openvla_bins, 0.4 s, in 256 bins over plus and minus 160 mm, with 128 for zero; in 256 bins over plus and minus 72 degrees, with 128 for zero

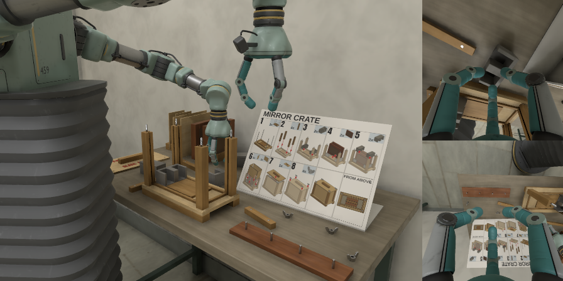R 114 -80 677, 1 96 26, -30 -25 92, 41, tips 0 -28 146, 25 14 146, -25 14 147. L 27 69 1175, 1 97 26, 99 -4 12, 34, tips 0 25 147, 22 -13 147, -22 -12 146. Base. Camera 1261, -1 -97 -26

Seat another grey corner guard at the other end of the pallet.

128 128 128 128 128 128 73 128 128 128 128 128 128 128 128 128 128 152 134 128 128 128 61 128 128 128 128 128 128 128 128 128 128 128 128
